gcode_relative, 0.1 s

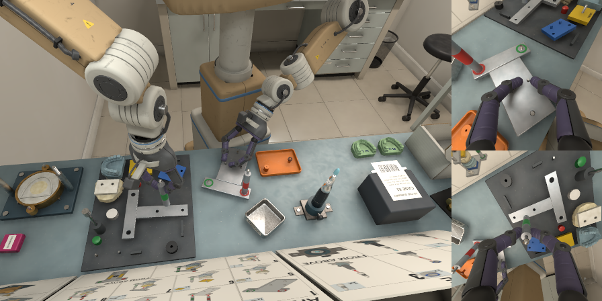R 347 -353 119, 0 0 -100, -71 -71 0, 10, tips 0 -14 146, 0 12 147. L 281 -151 26, 24 -71 -67, -95 -32 0, 12, tips 0 14 146, 0 -14 147. Base. Camera 677 -377 630, -55 30 -78, 44 90 4

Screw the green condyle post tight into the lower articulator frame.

T1 G91 G1 X-3.0 Y13.0 Z-0.2 A0.0 B-0.1 C9.5 S0.0
T2 G91 G1 X0.0 Y0.0 Z0.0 A0.0 B0.0 C0.0 S16.5
